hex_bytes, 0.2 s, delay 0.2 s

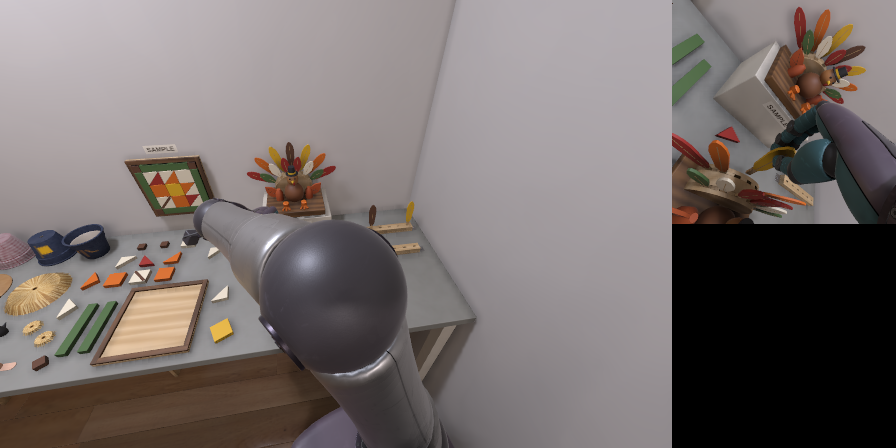R -171 466 492, 34 93 16, -13 -12 98, 0, tips 14 41 124, 24 54 126, 6 56 125, -10 43 55, -22 41 51. Base. Head -20 40. Camera 681, 0 64 77, 100 0 0

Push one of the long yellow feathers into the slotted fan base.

801800807800800800FFF800800800800800800800800800800800800800800800800800800800800
